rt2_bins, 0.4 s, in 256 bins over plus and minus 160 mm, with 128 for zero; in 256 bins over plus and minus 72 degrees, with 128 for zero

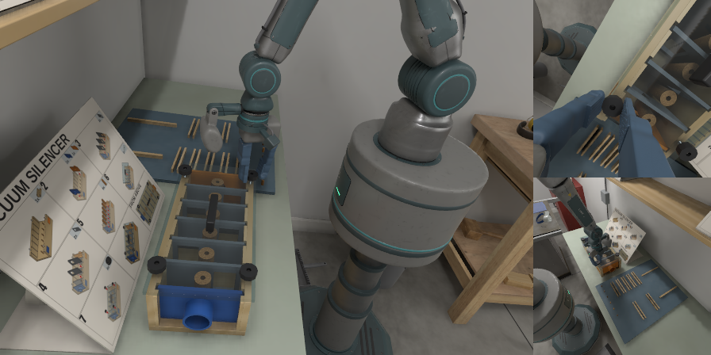R 419 141 131, 0 1 -100, 89 45 0, 29. Base. Camera 353 820 621, 2 -81 -58, -98 -12 14

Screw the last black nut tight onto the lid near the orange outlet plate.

0 127 118 128 129 128 39 198 128 128 128
